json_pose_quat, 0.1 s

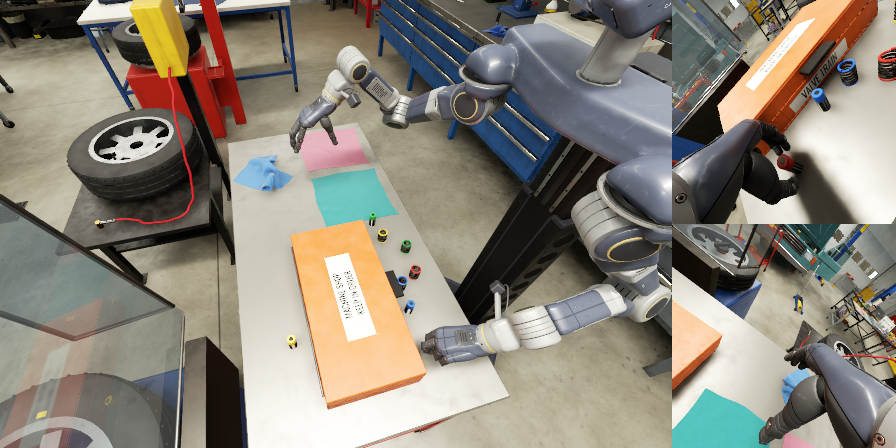R 476 -345 272, 0 0 -100, 100 0 0, 96, tips 15 -12 123, 21 106 124, 4 106 125, -13 107 122, -28 104 102. L 300 232 38, 1 0 -100, -94 35 -1, 40, tips 15 -19 124, 24 -74 125, 7 -75 125, -10 -40 66, -21 -39 60. Base. Camera 609 397 817, -16 -61 -77, -97 26 -1
{"right": {"position": [0.476, -0.345, 0.272], "rotation": [0.001, -0.707, -0.707, 0.000], "gripper": 0.096, "thumb": [0.015, -0.012, 0.123], "index": [0.021, 0.106, 0.124], "middle": [0.004, 0.106, 0.125], "ring": [-0.013, 0.107, 0.122], "little": [-0.028, 0.104, 0.102]}, "left": {"position": [0.300, 0.232, 0.038], "rotation": [0.003, -0.571, 0.821, -0.003], "gripper": 0.040, "thumb": [0.015, -0.019, 0.124], "index": [0.024, -0.074, 0.125], "middle": [0.007, -0.075, 0.125], "ring": [-0.010, -0.040, 0.066], "little": [-0.021, -0.039, 0.060]}, "base": [0.000, 0.000, 0.000]}

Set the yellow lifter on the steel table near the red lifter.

{"right": {"position": [0.477, -0.345, 0.272]}, "left": {"position": [0.300, 0.232, 0.062], "thumb": [0.015, -0.020, 0.124], "middle": [0.006, -0.075, 0.125], "ring": [-0.010, -0.040, 0.065]}}
